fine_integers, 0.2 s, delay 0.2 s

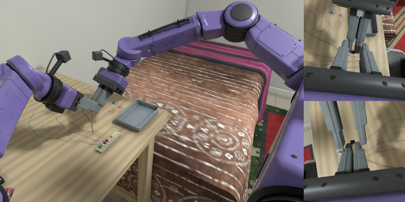R 598 56 112, 0 75 -66, 100 0 0, 7. L 598 74 136, 0 -74 -67, -100 0 0, 26. Camera 150 371 486, 50 -67 -54, -78 -62 5
59812,5607,11161,-17187,-17158,-7786,690,59764,7414,13642,17276,-17210,7658,2601

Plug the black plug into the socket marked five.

59714,5947,10541,-14935,-14916,-9971,463,59819,8425,14125,14983,-14967,9904,2601
